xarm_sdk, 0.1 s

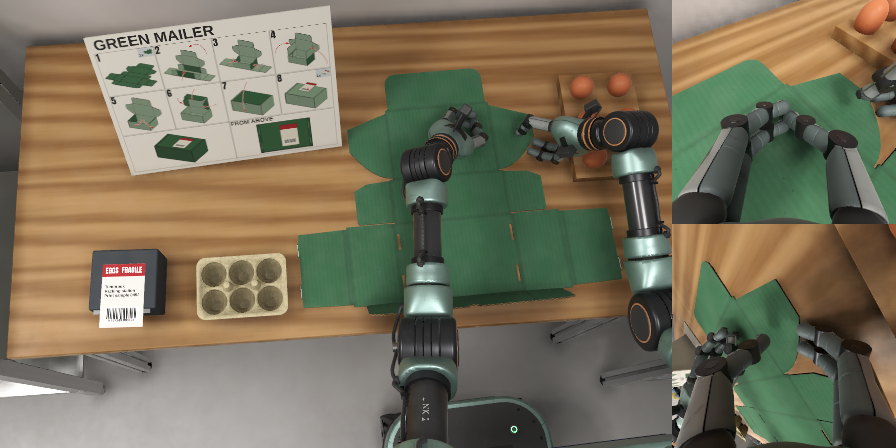R 693 -114 26, 35 44 -83, -51 -65 -56, 29, tips 0 -24 145, 12 22 146, -12 22 146. L 748 -5 25, 59 -54 -60, -68 -73 0, 0, tips 0 8 143, 12 -2 146, -12 0 145. Base. Camera 178 330 1322, 29 -3 -96, -12 -99 0
right.set_servo_cartesian([693.4, -113.9, 26.1, -145.8, 0.1, -38.3])
right.set_gripper_position(197)
right.move_thumb(0.0, -24.3, 145.4)
right.move_index(11.5, 21.8, 146.4)
right.move_middle(-11.5, 22.3, 146.0)
left.set_servo_cartesian([747.5, -4.5, 24.5, -179.6, -52.8, -43.2])
left.set_gripper_position(0)
left.move_thumb(0.0, 7.9, 143.1)
left.move_index(11.5, -2.0, 145.9)
left.move_middle(-11.5, -0.2, 144.6)
base.move(0.0, 0.0, 0.0)

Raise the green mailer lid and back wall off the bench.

right.set_servo_cartesian([699.3, -105.9, 24.0, -145.9, 0.1, -38.3])
right.set_gripper_position(205)
right.move_thumb(0.0, -24.1, 145.1)
right.move_index(11.5, 23.2, 146.9)
right.move_middle(-11.5, 22.8, 146.2)
left.set_servo_cartesian([745.1, -1.2, 14.1, -180.0, -51.7, -43.0])
left.move_thumb(0.0, 7.4, 142.6)
left.move_index(11.5, -1.1, 145.5)
left.move_middle(-11.5, -3.4, 146.1)
base.move(0.0, -0.1, 0.0)
